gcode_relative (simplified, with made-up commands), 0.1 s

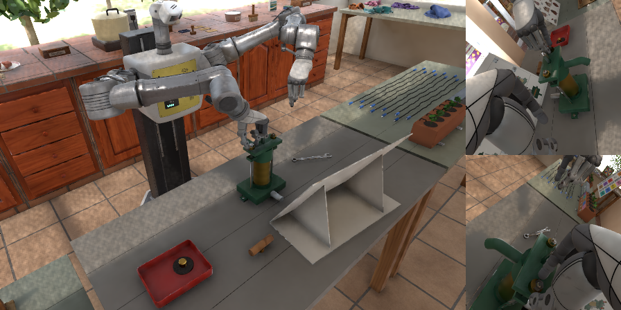R 658 -64 222, 1 0 -100, 2 100 0, 11, tips 15 31 134, 16 70 136, 7 47 80, -11 44 71. L 600 202 266, 0 0 -100, -49 87 0, 12, tips 15 -31 134, 16 -70 135, 7 -47 80, -11 -43 71. Base. Camera 1269 -652 765, -63 53 -57, 65 76 -3

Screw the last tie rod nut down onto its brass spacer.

T1 G91 G1 X-0.2 Y0.4 Z0.5 A0.1 B-0.1 C12.0 S11.1
T2 G91 G1 X0.0 Y0.4 Z0.0 A0.0 B0.0 C0.0 S11.8
